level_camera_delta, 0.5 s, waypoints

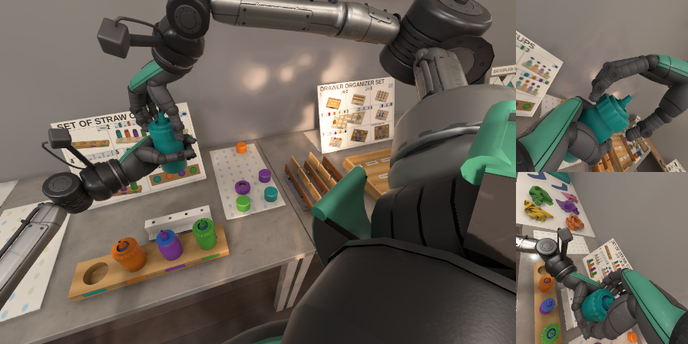R -186 222 357, -1 100 -5, -89 1 45, 66, tips 15 6 125, 21 87 125, 4 87 125, -13 88 122, -27 88 109. L -146 275 372, 99 5 15, 15 -1 -99, 11, tips 15 -26 122, 22 -60 125, 5 -45 119, -12 -51 121, -27 -63 108. Base. Head -44 42. Camera 612, 1 68 73, 100 -1 0

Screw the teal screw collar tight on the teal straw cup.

R506501504500385506501t500500500i500500500m500501500r500500500l499502500 L500500493500520499489t502476494i499511497m499500500r500503498l501503500 B500500500 E501500
